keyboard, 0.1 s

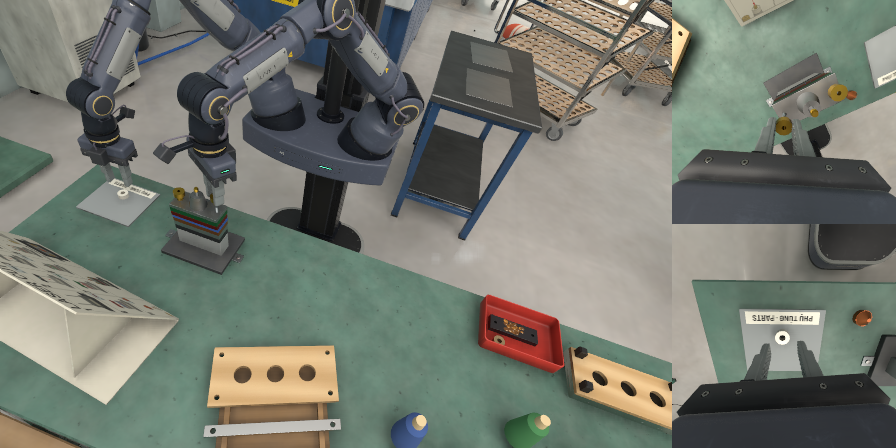R -446 708 739, 0 100 0, 98 0 -21, 38. L -166 580 588, 0 100 0, -63 0 78, 22. Base. Camera 1576, 11 73 68, 99 -16 0

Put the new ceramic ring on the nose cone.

R> f12 L> a1 f4 x22
